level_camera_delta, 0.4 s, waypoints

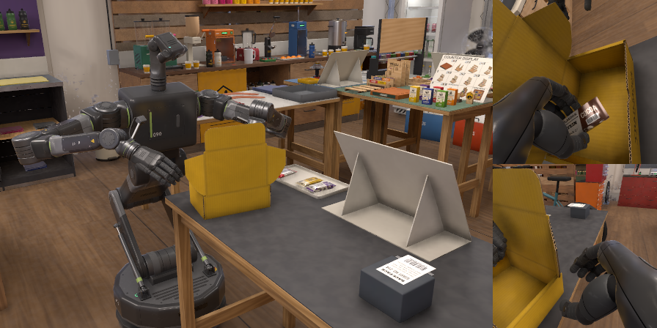R -237 495 1352, 61 75 25, 58 -21 -79, 44, tips 15 18 124, 21 76 125, 4 77 126, -13 76 122, -28 79 109. L -24 530 1468, 1 100 1, 58 -1 81, 33, tips 15 -22 124, 21 -71 126, 4 -70 125, -12 -70 122, -27 -68 109. Base. Camera 643, -1 32 95, 100 2 0

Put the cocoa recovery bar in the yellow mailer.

R500499501500500500501t500500500i500500500r500500500l500500500 L496581495500503500485t500487497i500507499m500504499r499503499l500499500 B500500500
